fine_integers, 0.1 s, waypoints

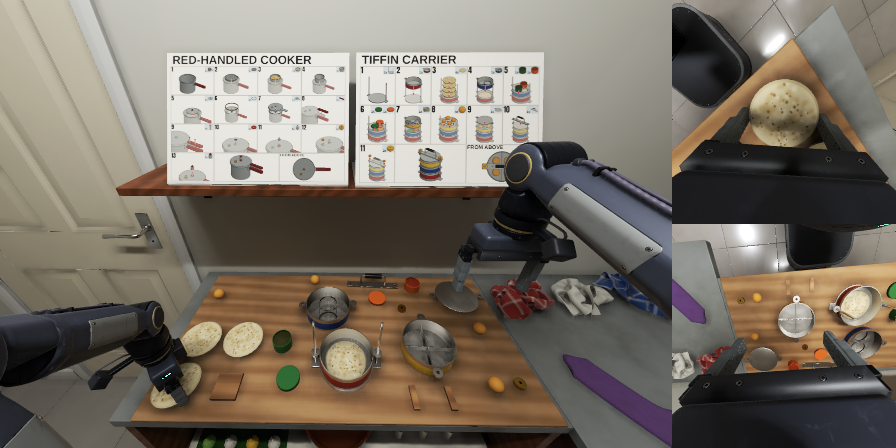R 391 -288 325, 0 0 -100, 0 100 0, 110. L 363 385 29, 0 0 -100, 70 71 0, 95. Base. Head 0 31. Camera 62 0 652, 86 0 -51, 0 -100 0
39116,-28789,32452,-7,-31396,-12,11000,36280,38483,2945,-11938,-29015,18,9510,0,0,0,6,5374

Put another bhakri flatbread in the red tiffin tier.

39109,-28836,32444,-7,-31406,-14,11000,36215,38016,6075,-11938,-29029,16,9400,-17,6,-2,-23,5399
